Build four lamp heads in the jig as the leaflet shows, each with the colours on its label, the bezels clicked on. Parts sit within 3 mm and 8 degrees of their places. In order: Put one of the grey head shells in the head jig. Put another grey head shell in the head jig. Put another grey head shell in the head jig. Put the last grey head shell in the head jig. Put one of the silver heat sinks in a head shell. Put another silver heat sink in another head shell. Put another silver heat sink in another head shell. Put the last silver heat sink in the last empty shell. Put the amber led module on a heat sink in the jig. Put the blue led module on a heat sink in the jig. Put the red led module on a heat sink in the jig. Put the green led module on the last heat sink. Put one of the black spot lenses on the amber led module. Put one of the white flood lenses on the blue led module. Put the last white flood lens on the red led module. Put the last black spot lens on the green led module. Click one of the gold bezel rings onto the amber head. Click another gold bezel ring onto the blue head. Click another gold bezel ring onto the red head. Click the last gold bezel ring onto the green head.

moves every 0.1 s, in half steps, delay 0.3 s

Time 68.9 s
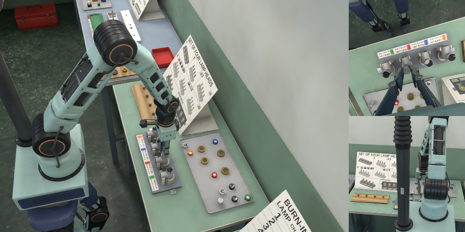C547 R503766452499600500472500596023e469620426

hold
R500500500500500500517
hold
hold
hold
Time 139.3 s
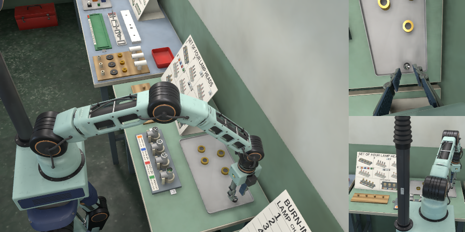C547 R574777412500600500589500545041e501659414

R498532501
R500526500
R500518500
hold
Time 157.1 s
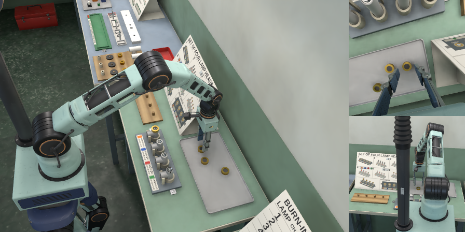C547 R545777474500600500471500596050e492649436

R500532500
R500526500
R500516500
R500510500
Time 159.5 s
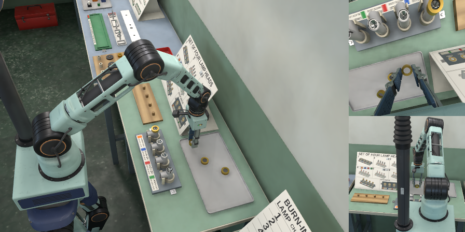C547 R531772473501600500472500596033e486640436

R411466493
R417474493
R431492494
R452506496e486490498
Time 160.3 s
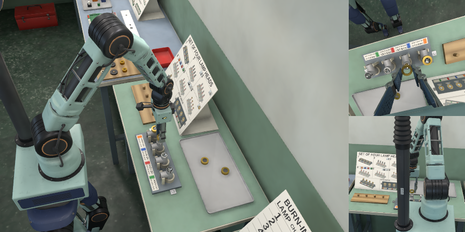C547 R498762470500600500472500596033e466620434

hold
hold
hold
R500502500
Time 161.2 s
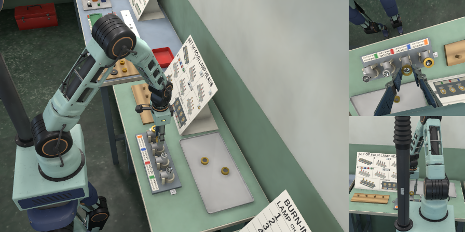C547 R497765470500600500472500596033e467621436

R500508500
R500508500
R500508500
R500506500
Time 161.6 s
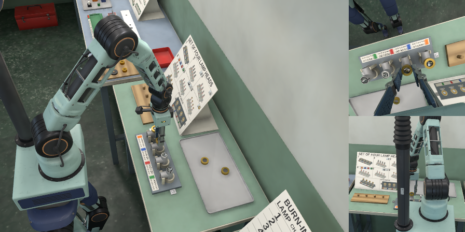C547 R497767470500600500472500596033e468622437

hold
hold
hold
R500504500
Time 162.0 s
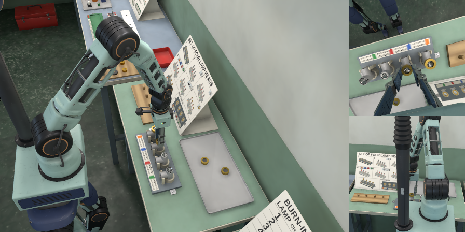C547 R498768470500600500472500596033e469623437

R500508500
R500510500
R500514500
R500518500
R498522499
hold
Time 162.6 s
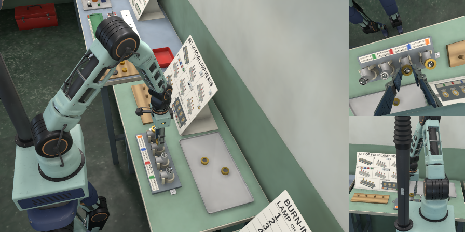C547 R498769470500600500472500596033e469624438

hold
R500510500
R500502500500500500517
R498500499
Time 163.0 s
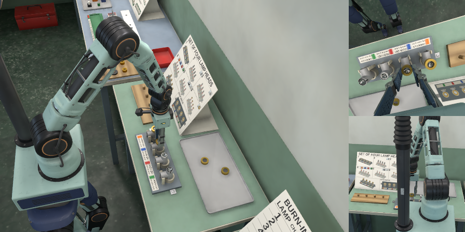C547 R498769470500600500472500596033e469624438

hold
hold
hold
hold
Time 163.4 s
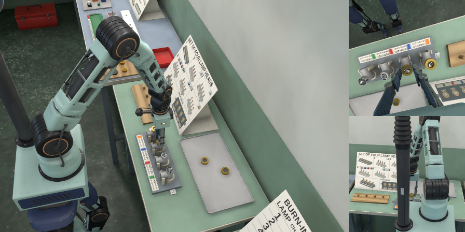C547 R497769470500600500472500596048e469623438

R502488501
R504476499
R517470496
R536474491
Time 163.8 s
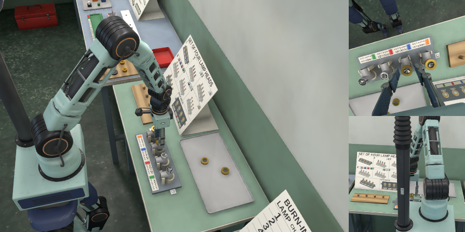C547 R497769470500600500472500596050e469623438

R564488486
R586504479
R595516477
R595520477
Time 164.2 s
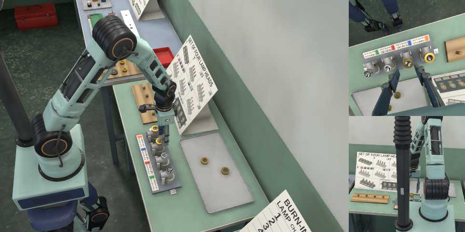C547 R503763469500600500471500596050e468621434

R595522477
R593524477
R590524478
R586524479
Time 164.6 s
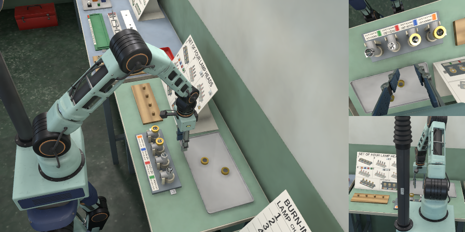C547 R524766464500600500471500596050e478628430

R569526483
R546528489
R522526495
R507522498
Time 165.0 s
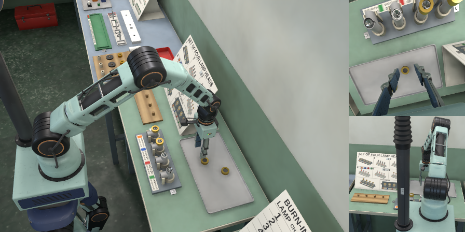C547 R544772459499600500471500596050e490642427

R502512499
R500506500
hold
hold
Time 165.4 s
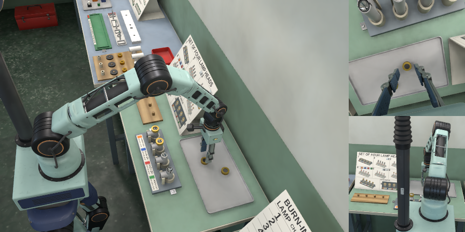C547 R547776458500600500471500596050e493646427

hold
R500510500
R500522500
R500532500
R500532500e513522497
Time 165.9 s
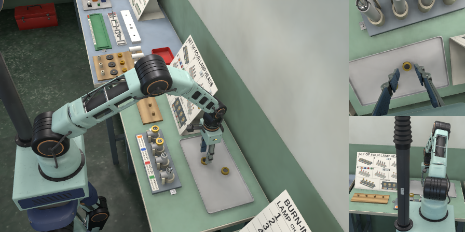C547 R547777458500600500471500596050e493646427

R498526499
R500518500
R500510500
hold
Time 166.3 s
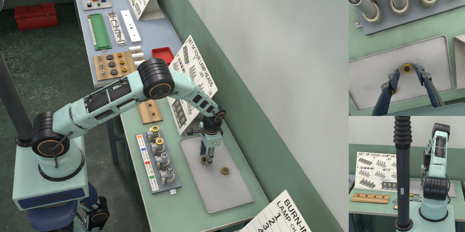C547 R547783458500600500471500596050e495650427

hold
R500500500500500500473
hold
hold
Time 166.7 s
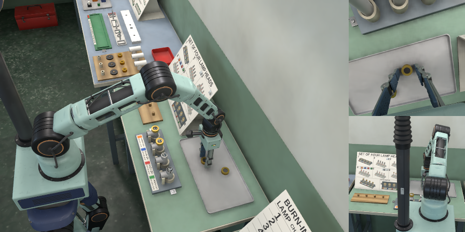C547 R547785458500600500471500596050e496652427

hold
hold
hold
hold
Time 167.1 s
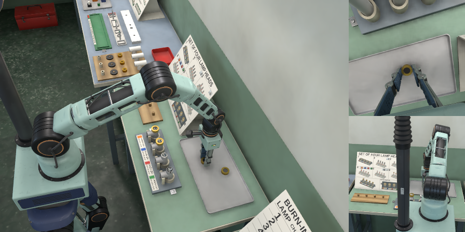C547 R547785458500600500471500596033e496652428

hold
R500488500
R496474499
R484460498
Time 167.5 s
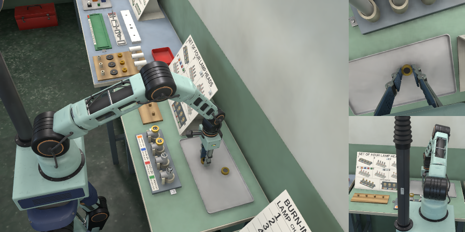C547 R547785458500600500471500596033e496652428

R466452495
R440448493
R416446489
R404448487
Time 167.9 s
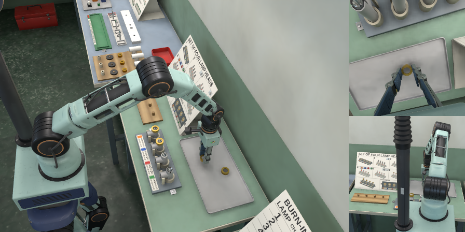C547 R545779458501600500471500596033e494647427

R402450487
R400454488
R402462489
R414478490
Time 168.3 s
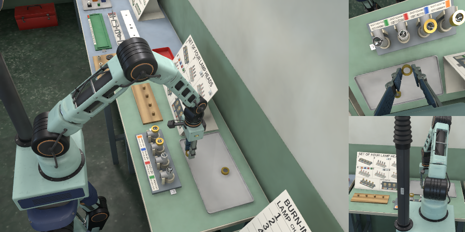C547 R526767455501600500471500596033e482631425

R432494491
R458512493
R482520497
R496518501
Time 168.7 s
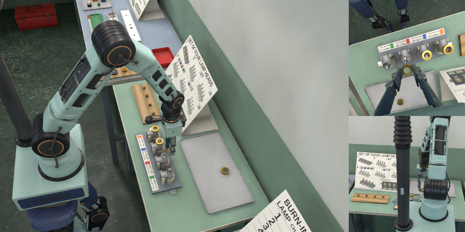C547 R505761452501600500472500596033e467618424

R500510500
hold
R500500500
hold
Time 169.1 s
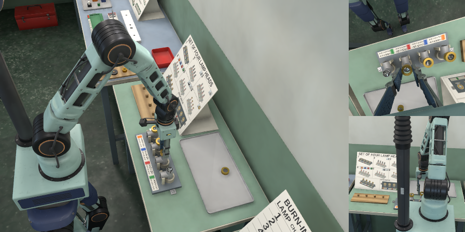C547 R503764452500600500472500596033e469619425

hold
R500502500
R500506500
R500510500
R502510501
R501508502
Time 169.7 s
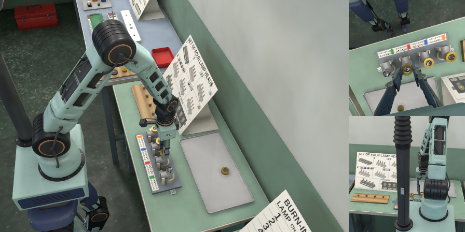C547 R503765452500600500472500596033e469619425

R499508502
R498508499
R498510499
R500508500
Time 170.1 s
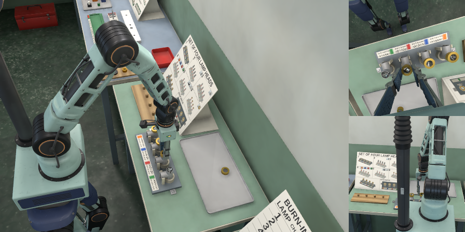C547 R503767452500600500472500596033e470620426

hold
hold
hold
R500504500
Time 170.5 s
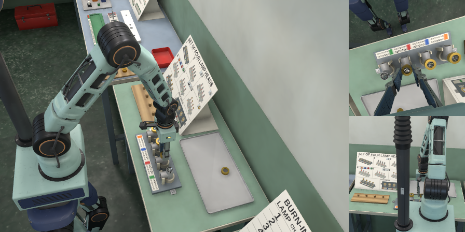C547 R503768452500600500472500596033e471621427

R500508500
R500510500
R500514500
R500518500
R500522500
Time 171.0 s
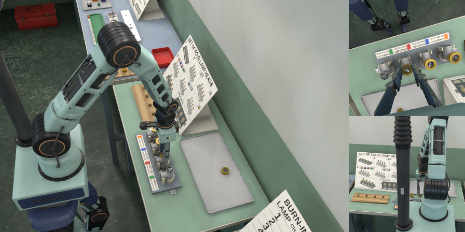C547 R503769452500600500472500596033e471622427

hold
R498520499
R498520499
hold
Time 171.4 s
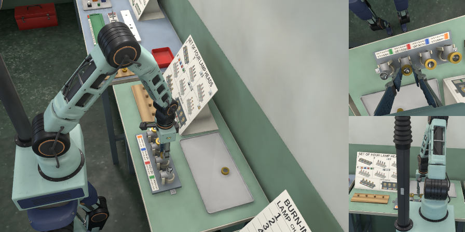C547 R503769452501600500472500596033e472622428

R498518499
R498510499
R498502499499498502517
R498500499
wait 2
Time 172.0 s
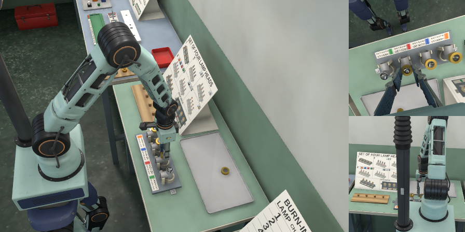C547 R503769452501600500472500596033e471622428

hold
hold
R500488500
R504476499
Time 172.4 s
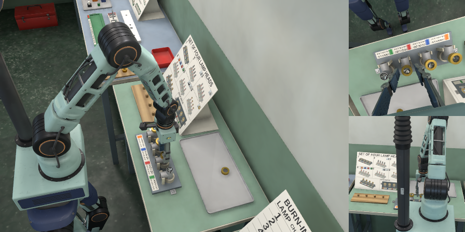C547 R503769452500600500471500596050e472622427

R519470499
R540472496
R570486493
R591504491
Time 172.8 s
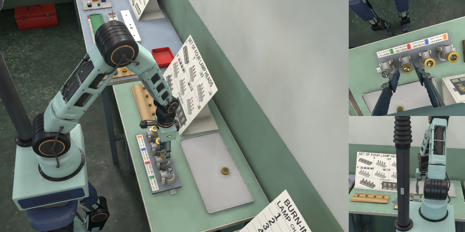C547 R503766452500600500471500596050e470620426

R600516489e555544481
R602516489
R602516489
R601518491
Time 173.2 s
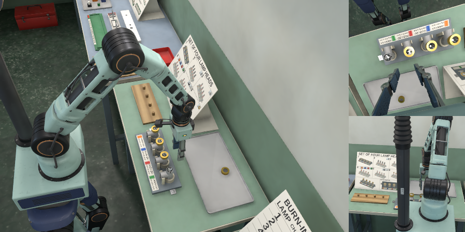C547 R520764450500600500471500596050e474623423

R600518491
R600518489
R600518489
R594520489
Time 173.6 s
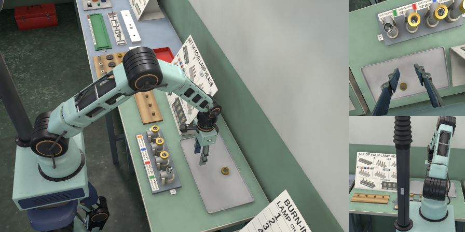C547 R542767448499600500471500596050e486635420

R574522492
R553526495
R527526499
R510522501
